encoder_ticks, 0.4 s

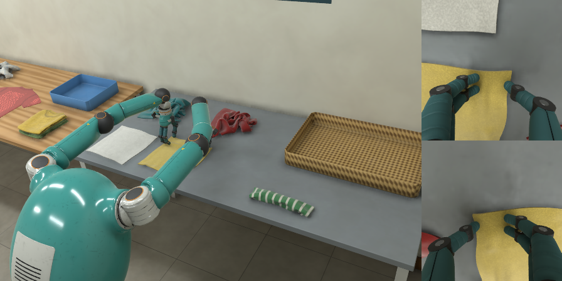R joints 123 37 -82 45 98 -90 -143, 683 -114 23, 1 1 -100, -100 4 -1, 42, tips 0 -30 145, 12 29 147, -12 29 147. L joints 125 28 -85 31 -79 90 28, 694 86 22, 1 0 -100, 100 -3 1, 42, tips 0 30 145, 12 -29 147, -12 -29 147. Torso joints 334. Base. Camera -638 -1022 1153, 69 45 -56, 49 -87 -10
3450,2471,1119,2555,3167,1023,418,42,0,-30,145,12,29,147,-12,29,147,3475,2367,1082,2396,1145,3077,2363,42,0,30,145,12,-29,147,-12,-29,147,334,0,0,2048

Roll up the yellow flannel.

3446,2470,1119,2556,3165,1026,418,42,0,-30,145,12,29,147,-12,29,147,3472,2369,1081,2400,1144,3074,2365,42,0,31,145,12,-29,147,-12,-29,147,334,0,0,2048
